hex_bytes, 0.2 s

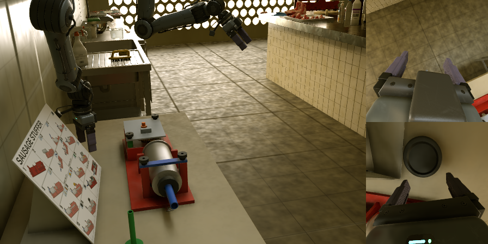R -381 573 1268, 0 100 0, -58 0 81, 93. L 269 296 1679, 62 77 -15, -35 10 -93, 94. Base. Camera 643, -1 37 93, 100 4 0

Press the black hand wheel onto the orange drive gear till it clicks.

8297E98758017FF7EA029800800800800800800000800800800
